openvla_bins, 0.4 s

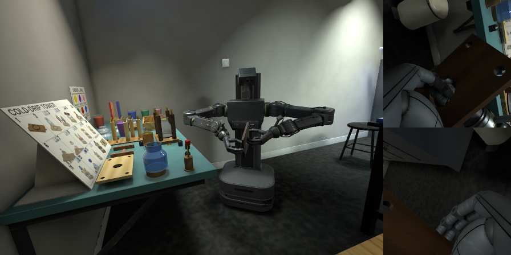R 259 105 887, 87 19 -46, -41 79 -45, 23, tips 12 14 104, 20 50 105, 5 50 106, -9 36 47, -18 35 43. L 304 40 921, -88 -17 45, 39 -80 46, 42, tips 13 -12 104, 20 -67 105, 5 -67 105, -8 -34 55, -18 -33 50. Base. Camera 1032, -7 -97 -24

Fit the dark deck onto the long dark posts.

128 128 128 128 128 128 27 128 128 128 128 128 128 128 128 128 128 128 128 128 128 128 128 128 128 128 128 128 94 128 122 128 128 135 128 128 134 128 128 128 128 128 128 128 128 128 128
